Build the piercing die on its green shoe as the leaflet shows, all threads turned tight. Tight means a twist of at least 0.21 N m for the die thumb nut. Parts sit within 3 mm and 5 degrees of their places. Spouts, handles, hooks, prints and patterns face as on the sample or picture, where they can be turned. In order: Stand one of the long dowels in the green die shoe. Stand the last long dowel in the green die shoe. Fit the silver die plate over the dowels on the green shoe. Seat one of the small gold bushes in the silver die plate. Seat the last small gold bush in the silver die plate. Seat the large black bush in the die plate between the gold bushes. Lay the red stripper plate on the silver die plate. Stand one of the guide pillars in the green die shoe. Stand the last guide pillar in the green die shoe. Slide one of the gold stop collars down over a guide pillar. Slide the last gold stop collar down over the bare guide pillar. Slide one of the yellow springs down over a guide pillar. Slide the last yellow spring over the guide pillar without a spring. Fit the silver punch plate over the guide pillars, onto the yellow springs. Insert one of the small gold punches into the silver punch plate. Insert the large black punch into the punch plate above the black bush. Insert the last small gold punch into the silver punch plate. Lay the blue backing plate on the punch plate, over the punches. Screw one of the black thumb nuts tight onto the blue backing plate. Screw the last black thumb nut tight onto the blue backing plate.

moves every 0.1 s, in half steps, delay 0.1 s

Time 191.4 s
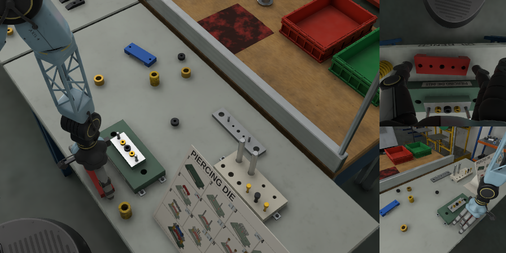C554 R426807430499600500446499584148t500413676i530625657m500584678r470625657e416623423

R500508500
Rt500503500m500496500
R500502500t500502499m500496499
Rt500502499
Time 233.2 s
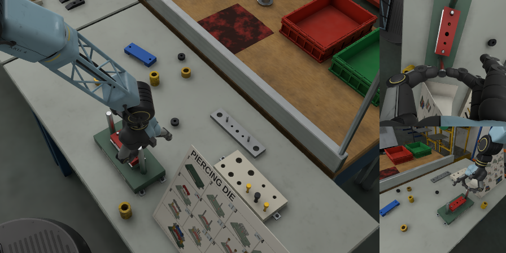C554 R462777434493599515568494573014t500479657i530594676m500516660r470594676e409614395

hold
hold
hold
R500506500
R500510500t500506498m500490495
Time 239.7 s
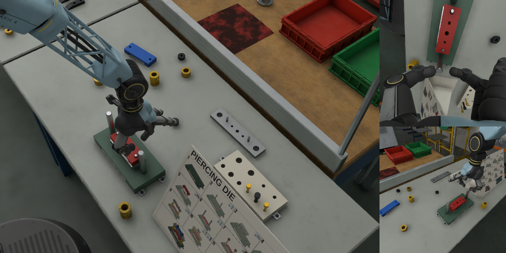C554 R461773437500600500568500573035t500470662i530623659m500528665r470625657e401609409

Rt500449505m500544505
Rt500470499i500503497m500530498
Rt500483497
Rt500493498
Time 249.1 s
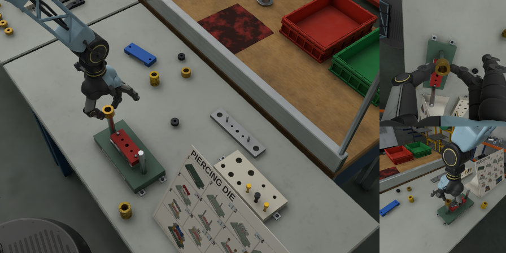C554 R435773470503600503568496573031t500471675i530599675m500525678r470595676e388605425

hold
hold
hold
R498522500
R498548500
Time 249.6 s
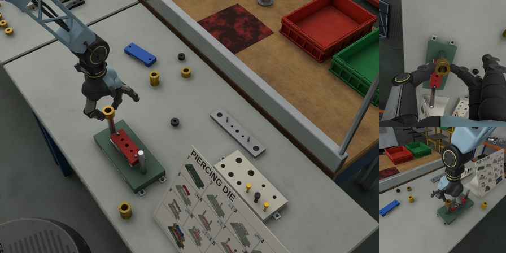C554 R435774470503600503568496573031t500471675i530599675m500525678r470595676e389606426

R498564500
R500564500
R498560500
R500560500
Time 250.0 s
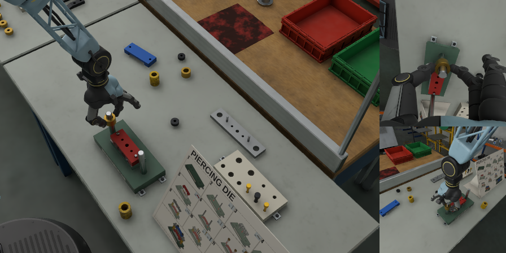C554 R434784470503600503568496573031t500471675i530599675m500525678r470595676e397611432

R500562500
R500558500
R500542498
R498524500
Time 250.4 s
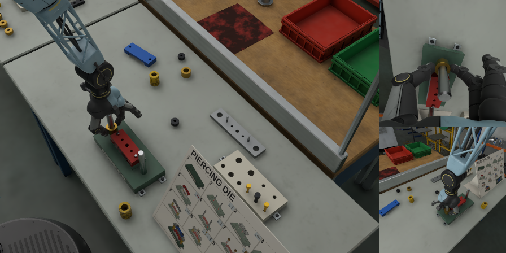C554 R434797470503600503568496573031t500471675i530599675m500525678r470595676e405619440

R498512500
R498508500
hold
hold
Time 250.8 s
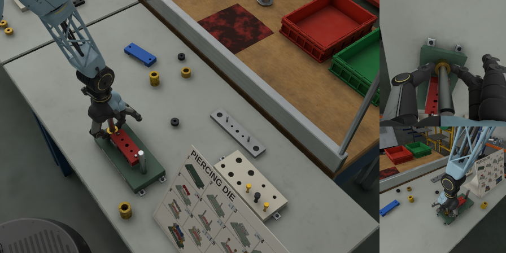C554 R434800470503600503568496573031t500472675i530599675m500526678r470595677e407622442

Rt500509497m500485495
R500502500t500499500m500499500
R500500500m500501500
R500498500
R500496500t500499500
R500490498m500501500
R500468498t500495500i500502499m500505500r500502499
R500442500t500491500i500513492m500509500r500515491
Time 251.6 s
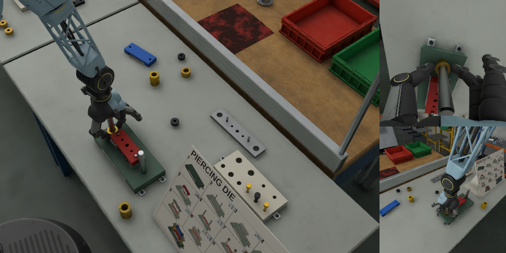C554 R434800470503600503568496573036t500469675i530599675m500528678r470595677e406621442

R500412500t500493500i500515491m500507500r500517491
R500394500t500497500i500514491r500516490
R506384504500504500500i500511491m500501500r500515489
R511386513500510500500i500510491r500513490
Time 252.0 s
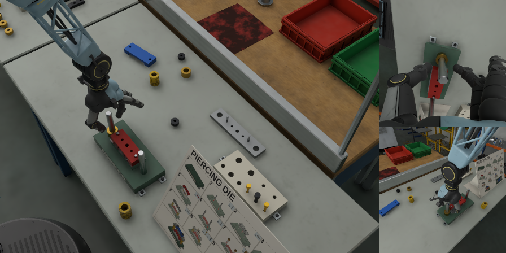C554 R434784470503600503568495573051t500462675i530614666m500536678r470611668e396611432

R531412539500520502500i500509492
R551446562500530502500i500508493r500505496
R567492582500534502500
R571524588498536502500i500503497
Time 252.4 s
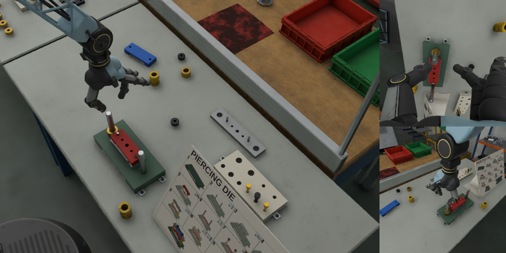C554 R440766476504600503577495564051t500462675i530620661m500536678r470624657e387605427

R569540588500536500500i500505496
R571544590500538498500
R571542588500538498500
R571542588502536498500e548566570
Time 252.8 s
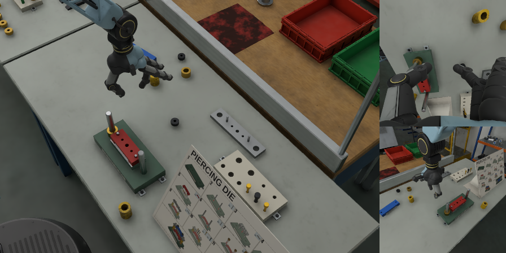C554 R454772493503600501591497542051t500462675i530622660m500536678r470625657e397615442

R571544586502536498500e547568566
R571544584502536498500
R569542588502536498500
R569542588502536498500
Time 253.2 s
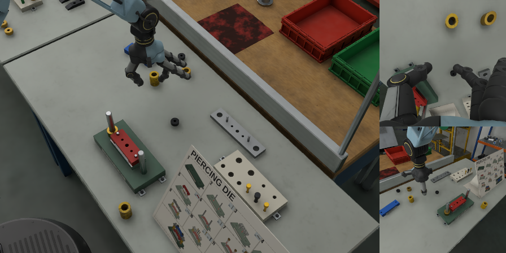C554 R468781511503600500598497518051t500462675i530623658m500536678r470625657e406629456

R571542586500536498500
R571544586500536498500
R571544586502536498500
R569542584502536498500
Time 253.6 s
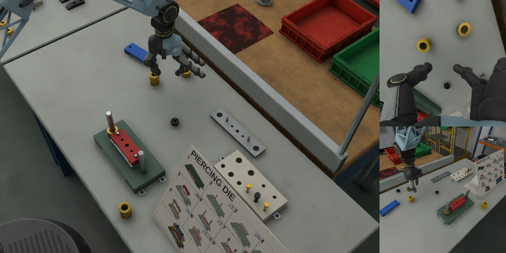C554 R482789528503600499600497493051t500462675i530623658m500536678r470625657e413647470

R564538574502528498500
R553538565502518498500
R537532543502508498500
R520526524
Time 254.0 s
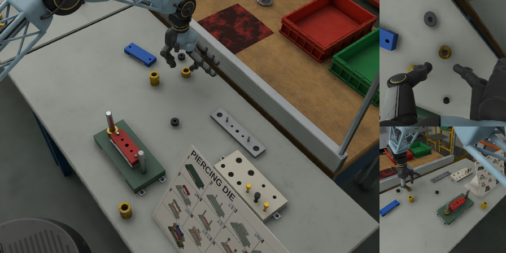C554 R495797544502600499596497473051t500462675i530623658m500536678r470625657e418667480

R509516509
R502510502
hold
hold
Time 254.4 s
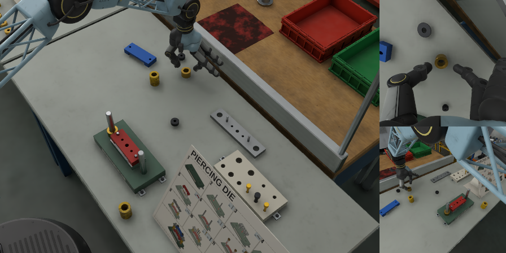C554 R497801547503600499596497472051t500462675i530623658m500536678r470625657e420674482

R500500500
hold
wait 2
R500508500
R498516502
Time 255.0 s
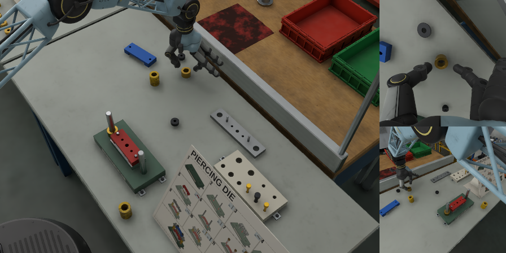C554 R497801547503600499596497472051t500462675i530623658m500536678r470625657e420673482

R498524502
R498526502
R500524498
R500518500t500501500m500498500
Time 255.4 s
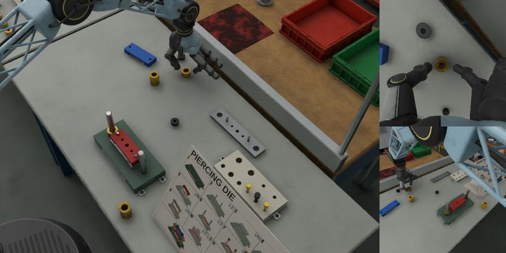C554 R497805547503600499596497472051t500462675i530623658m500536678r470625657e421676483

R500510500t500504500m500495500
R498508500m500495500
Rt500504500m500495500
Rt500504500m500495500
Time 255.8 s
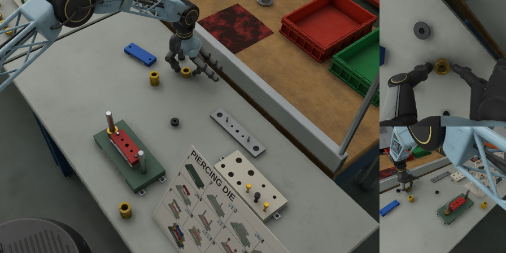C554 R497808547503600499596497472044t500465675i530623658m500532678r470625657e421678483

Rt500504500m500495500
Rt500504500m500495500
Rt500504500m500495500
Rt500502500i500501499m500495499
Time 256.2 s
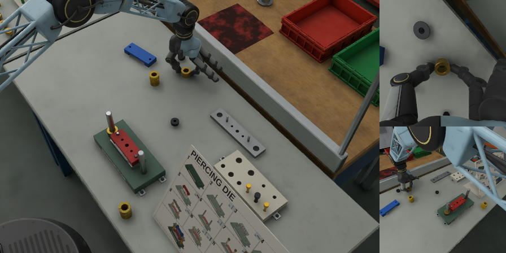C554 R497808547503600499596497472034t500469676i530623658m500526679r470625657e421678483

Rt500509498i500498501m500485495r500497503
Rt500516495i500495504m500475490r500493506
Rt500518493i500492506m500472488r500491508
R500492496t500520493i500494505m500471488r500492506
R497480488i500496503r500492506
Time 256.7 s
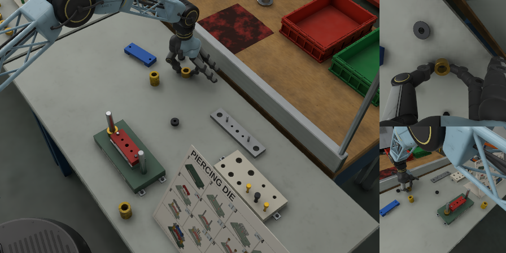C554 R497808547503600499596497472031t500471675i530612667m500525678r470618663e421678483

R491464467500498500500t500519494i500498501r500493505
R483456440500496500500
R477450416500490500500
R472450403500484500500
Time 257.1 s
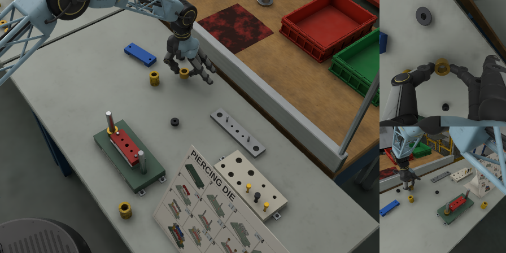C554 R495802539504600499597496474031t500471675i530605672m500525678r470606671e420669480

R470450397500478500500
R471452395498476502500
R471454395498476502500
R470454397498478502500i500505497r500502499
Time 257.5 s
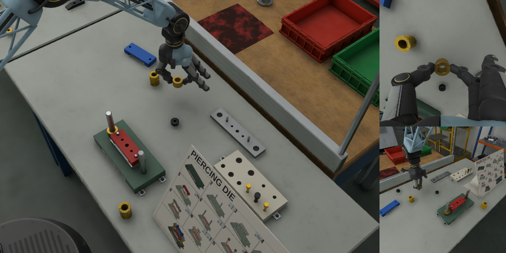C554 R489792519504600500599496489031t500471675i530603673m500525678r470606672e417649468

R471454395500478502500
R471454395500478502500
R471456395500478502500
R471456395498478502500
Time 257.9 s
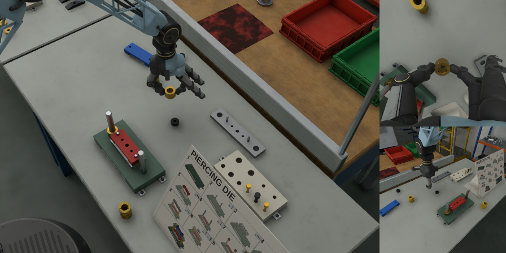C554 R482784498504600501600496504031t500471675i530608671m500525678r470608671e414634453

R471456395498478500500
R471458395498476502500
R471458393498476502500
R471460393500478502500
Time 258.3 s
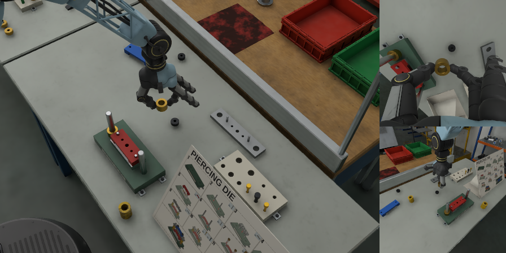C554 R476775477504600501598496520031t500471675i530608670m500525678r470608670e409622438

R469462393500478502500
R469464391500478502500
R471468393498478502500
R471472391498480500500
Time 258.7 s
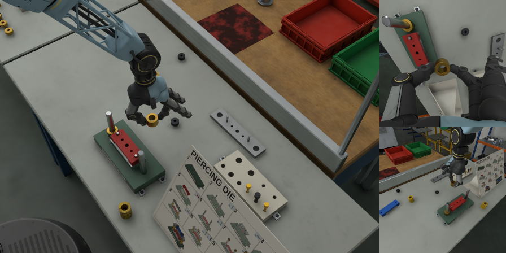C554 R470768456503600502593496535031t500471675i530608670m500525678r470608670e402612423

R470482397498484500500
R474494407500490502500
R482506432500494502500
R490516457
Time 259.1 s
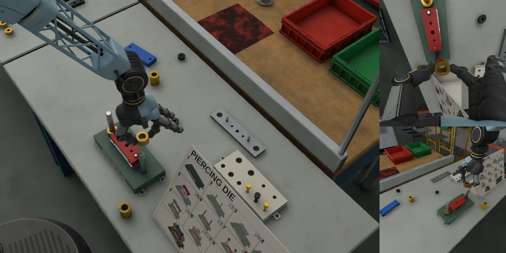C554 R464766436503600503589496545031t500471675i530608670m500525678r470608670e395606411

R494518481
R497514494
R500506498
hold
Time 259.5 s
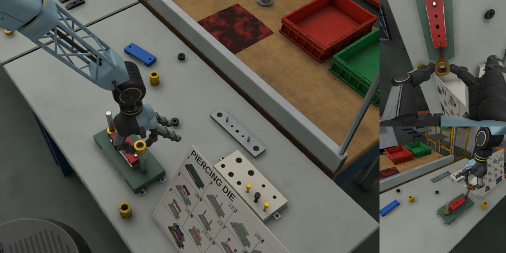C554 R463769432503600502589496545031t500471675i530608670m500525678r470608670e396606408

R500500500
hold
hold
hold
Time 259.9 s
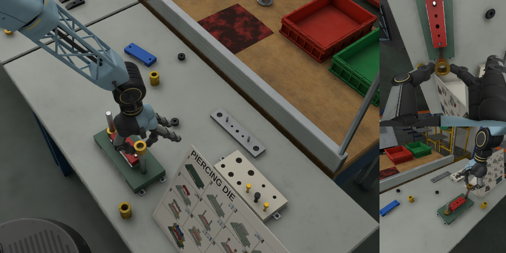C554 R463769432503600502589496545031t500471675i530608670m500525678r470608670e397607409

R500504498
R498508498
R498510498
R500508500498500500500
R500508500
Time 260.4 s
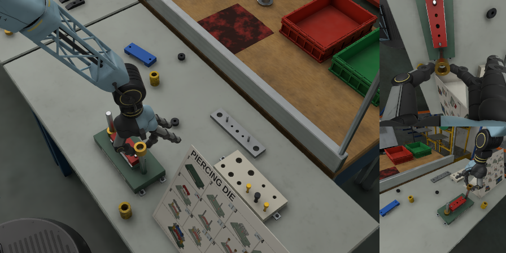C554 R463770432503600502589496545031t500471675i530608670m500525678r470608670e398607409

R500508500
R500508500
R500508500
R500508502
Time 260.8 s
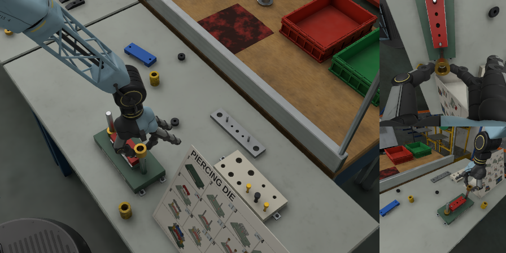C554 R463772432503600501589497545031t500471675i530608670m500525678r470608670e399608410

R500508502
hold
hold
hold
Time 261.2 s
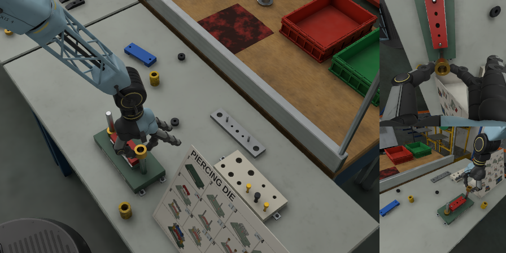C554 R463774432503600501589497545031t500471675i530608670m500524678r470608670e400609410

R500522500
R500548500
R500564502
R500562502
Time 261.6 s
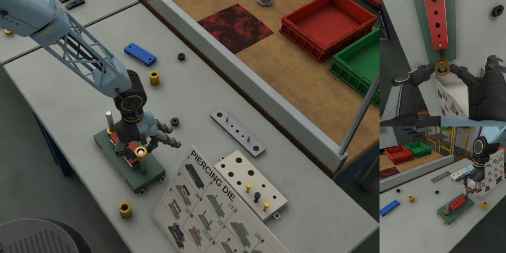C554 R463778432503600501589497545030t500471675i530608670m500525678r470608670e404611411

R498560502
R498562500
R498562500
R498558502
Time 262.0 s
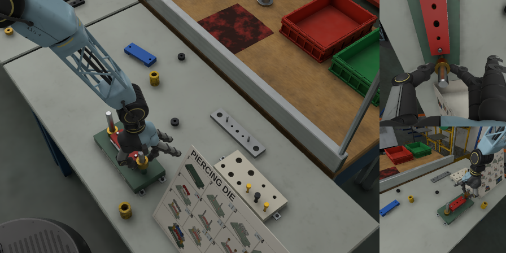C554 R463791432503600501589497545031t500471675i530608670m500525678r470608670e413618414

R500542502
R500526502
R498512500
R500506500
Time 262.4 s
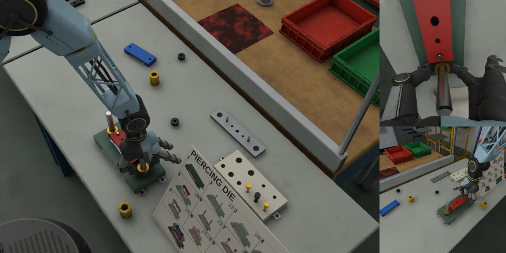C554 R463800432503600501589497545030t500471675i530608670m500525678r470608670e420624417

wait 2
Rt500510497m500485495
Rt500501500m500499500
R500500500t500499500m500501500
R500498500
R500494500t500499500
R500488500
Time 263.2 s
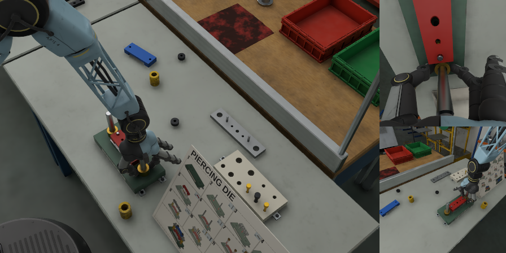C554 R463801432503600501589497546035t500469676i530608670m500527678r470608670e420625417

R500468504t500497500m500503500
R501448512t500492500i500507495m500509500r500507495
R501432540t500491500i500511491m500509500r500512491
R502432572t500495500i500510492m500505500r500512491
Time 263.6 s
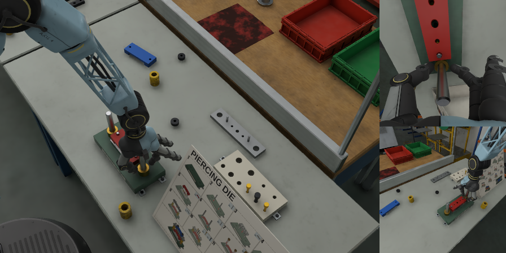C554 R463795433503600501589497545041t500466676i530609669m500530678r470609670e416621416

R504448601t500499500i500509493r500510492
R503470613t500502500i500508493e482498545
R504486617i500509493r500504496e494510552
R504496617t500501500i500505496e499516558
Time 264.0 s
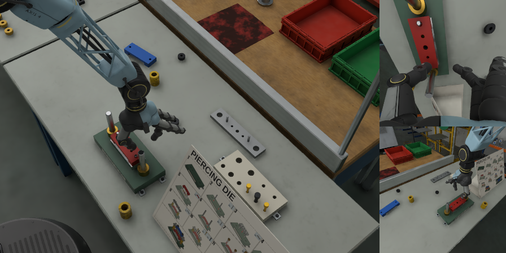C554 R464784451503600501589497545050t500462676i530618663m500535678r470622660e408616423

R504502619502500500500i500505496r500502498e501522564
R502508619i500504496
R504510617
R504512617i500503497
